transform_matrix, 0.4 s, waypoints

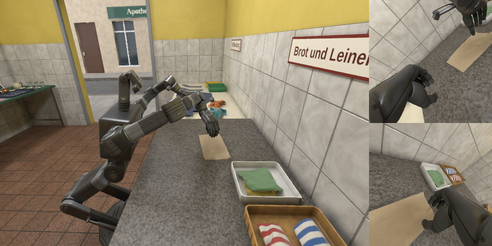R 556 -36 115, 5 -6 -100, 54 -84 8, 45, tips 15 17 125, 21 77 126, 4 78 125, -13 78 122, -27 80 109. L 433 285 170, 16 -4 -99, -96 24 -17, 27, tips 15 -26 124, 21 -68 125, 4 -67 125, -13 -68 122, -27 -70 109. Base. Camera 382 -972 604, 1 91 -41, 100 -3 -3
right matrix: 0.839 0.542 0.050 0.556 0.544 -0.837 -0.059 -0.036 0.009 0.077 -0.997 0.115; gripper: 0.045; thumb: 0.015 0.017 0.125; index: 0.021 0.077 0.126; middle: 0.004 0.078 0.125; ring: -0.013 0.078 0.122; little: -0.027 0.080 0.109
left matrix: -0.240 -0.957 0.162 0.433 -0.971 0.236 -0.042 0.285 0.002 -0.167 -0.986 0.170; gripper: 0.027; thumb: 0.015 -0.026 0.124; index: 0.021 -0.068 0.125; middle: 0.004 -0.067 0.125; ring: -0.013 -0.068 0.122; little: -0.027 -0.070 0.109
base: 0.000 0.000 0.000

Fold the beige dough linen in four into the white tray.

right matrix: 0.994 0.113 -0.001 0.573 0.113 -0.994 -0.007 0.001 -0.002 0.007 -1.000 0.079; middle: 0.004 0.078 0.126
left matrix: -0.242 -0.965 0.103 0.414 -0.970 0.240 -0.026 0.344 0.000 -0.107 -0.994 0.188; gripper: 0.026; little: -0.028 -0.069 0.110
